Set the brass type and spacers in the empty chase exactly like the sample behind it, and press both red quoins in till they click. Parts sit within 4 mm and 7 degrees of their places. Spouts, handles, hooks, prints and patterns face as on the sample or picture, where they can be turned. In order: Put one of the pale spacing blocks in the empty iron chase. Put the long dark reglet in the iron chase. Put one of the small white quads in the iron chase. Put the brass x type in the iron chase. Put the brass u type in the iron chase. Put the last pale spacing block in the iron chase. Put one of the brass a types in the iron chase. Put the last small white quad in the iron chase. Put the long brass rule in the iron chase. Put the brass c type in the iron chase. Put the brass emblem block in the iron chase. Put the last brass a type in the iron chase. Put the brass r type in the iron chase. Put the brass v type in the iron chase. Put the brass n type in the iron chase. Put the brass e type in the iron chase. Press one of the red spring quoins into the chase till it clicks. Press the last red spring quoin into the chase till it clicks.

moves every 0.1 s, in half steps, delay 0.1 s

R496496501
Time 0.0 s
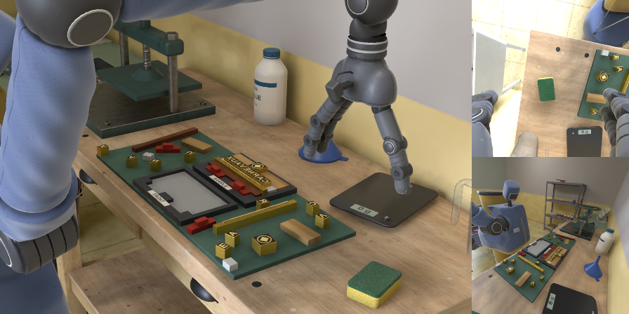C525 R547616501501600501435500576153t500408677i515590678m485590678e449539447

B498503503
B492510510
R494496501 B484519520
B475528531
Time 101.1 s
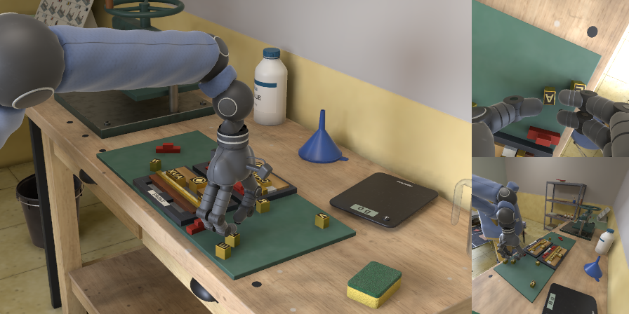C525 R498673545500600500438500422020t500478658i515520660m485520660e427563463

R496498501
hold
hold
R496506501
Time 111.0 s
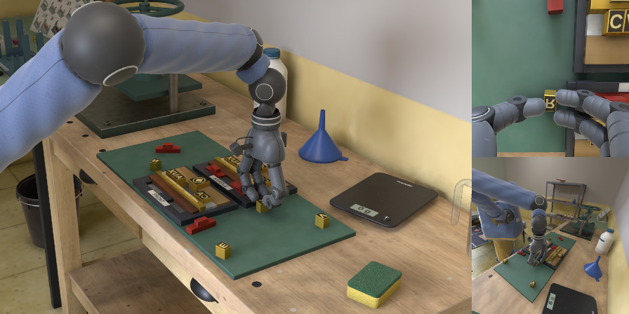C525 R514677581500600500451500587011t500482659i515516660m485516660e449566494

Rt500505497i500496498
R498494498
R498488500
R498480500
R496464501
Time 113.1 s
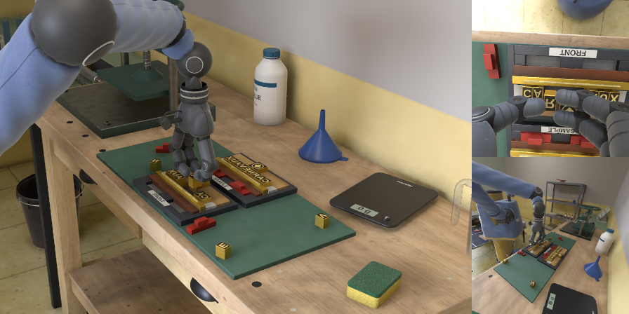C525 R477667591500600498446502584011t500482659i515516660m485516660e440558491

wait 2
R498500498
R500506498
R500510498
R498510498
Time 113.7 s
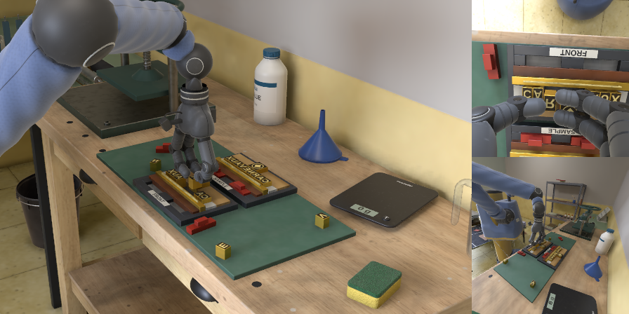C525 R477669591500600498446502584011t500482659i515516660m485516660e440559491

R496512499
R495516497
R495518497
R497516497
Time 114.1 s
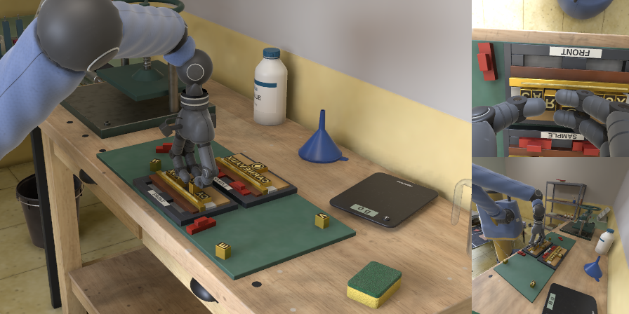C525 R477672591500600498446502584011t500482659i515516660m485516660e442561490

R499508496
R501504496
hold
hold
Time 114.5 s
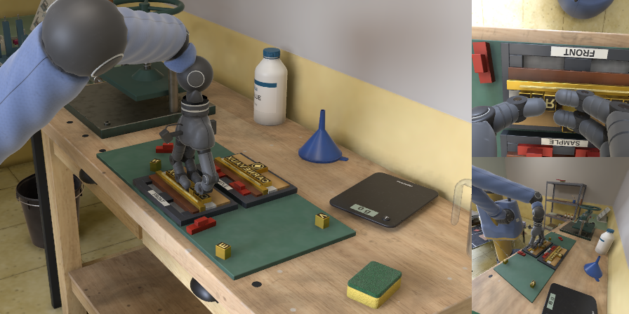C525 R477675590500600498446502584011t500482659i515516660m485516660e443562490

hold
Rt500504499i500497499m500497499
R498498498t500501500i500499500m500499500
Rt500498500i500502500m500502500
Rt500499500i500501500m500501500
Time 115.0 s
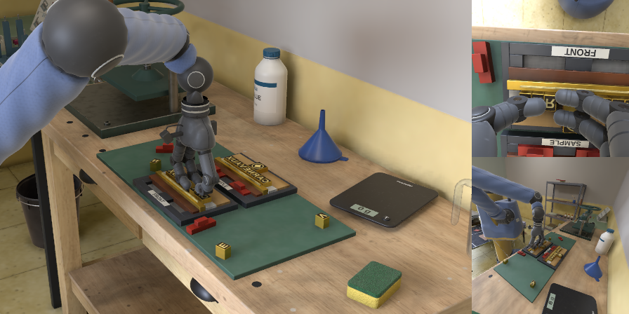C525 R477675590500600498446502584011t500482659i515516661m485516661e443562490

R498492498t500498500i500502500m500502500
R500488498500498500500t500496500i500504500m500504500
R513482493500488500500
R534478486500474500500
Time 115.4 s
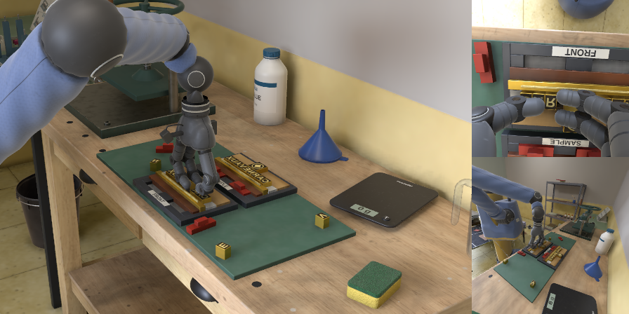C525 R478674590500600498445502583017t500479659i515519660m485519661e442561490

R560474476500454500500
R583474469500438502500
R596478464500430502500e486480520
R600480461502426500500e488478527
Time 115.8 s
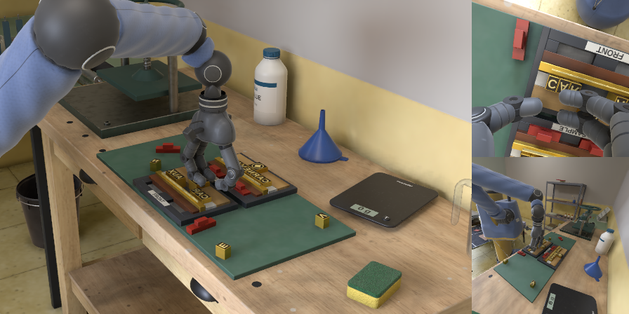C525 R492669584499600498419500559021t500478659i515520660m485520661e439557492

R602484460502424498500
R604490460502422498500
R607500457500420498500
R609506457500418498500
